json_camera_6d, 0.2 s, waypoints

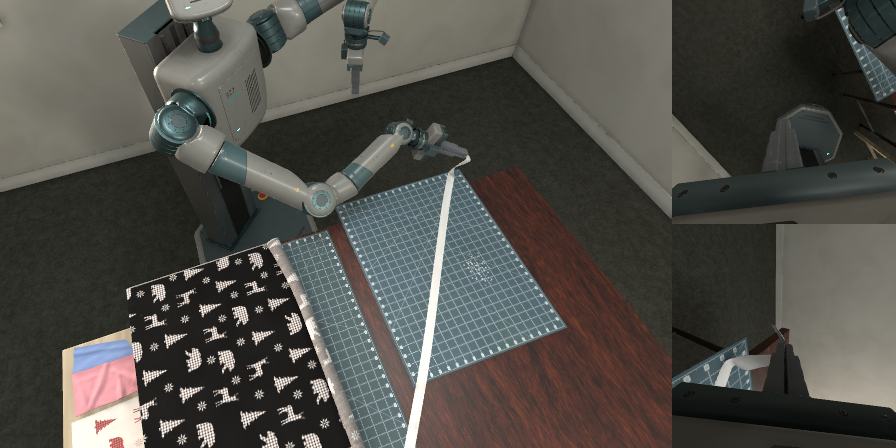R 428 -239 1460, 90 17 41, 43 -54 -72, 2. L 64 -445 1432, 2 56 83, -9 83 -55, 0. Camera 1177, -2 -56 -83
{"right": {"position": [0.428, -0.239, 1.460], "rotation": [-0.097, -0.822, 0.561, 0.431, -0.542, -0.721], "gripper": 0.002}, "left": {"position": [0.064, -0.445, 1.432], "rotation": [0.996, 0.062, -0.069, -0.089, 0.827, -0.555], "gripper": 0.000}}

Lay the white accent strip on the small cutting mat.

{"right": {"position": [0.448, -0.235, 1.509], "rotation": [-0.149, -0.820, 0.553, 0.463, -0.552, -0.694], "gripper": 0.000}, "left": {"position": [0.064, -0.445, 1.432], "rotation": [0.996, 0.062, -0.068, -0.089, 0.828, -0.554], "gripper": 0.000}}
